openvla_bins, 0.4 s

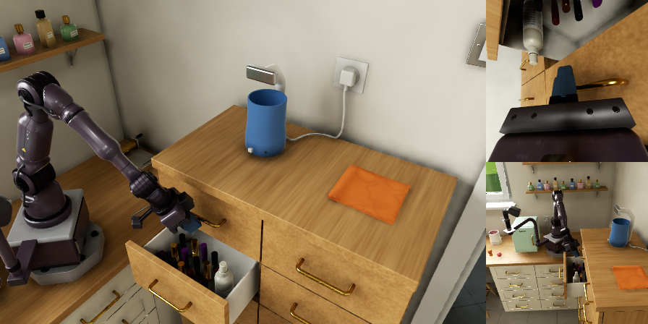R -127 160 956, 52 60 61, -26 -56 78, 0. Camera 1722, 0 -81 -59

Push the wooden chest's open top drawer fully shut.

135 146 110 128 120 124 76
